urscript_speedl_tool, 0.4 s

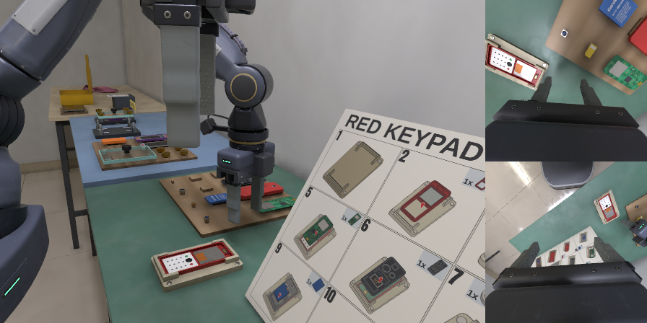R -37 49 274, 0 100 0, 0 0 100, 110. L 14 275 558, 0 100 0, 60 0 80, 57. Base. Camera 336, 1 31 95, 100 -3 0

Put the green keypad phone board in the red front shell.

speedl(in_tool([0.000, 0.000, 0.000, 0.00, 0.00, 0.00]), a=5) # right
rq_move(0) # right
speedl(in_tool([0.023, 0.123, -0.001, 0.01, 0.01, 1.81]), a=5) # left
rq_move(122) # left
set_base([0.000, 0.000, 0.000])
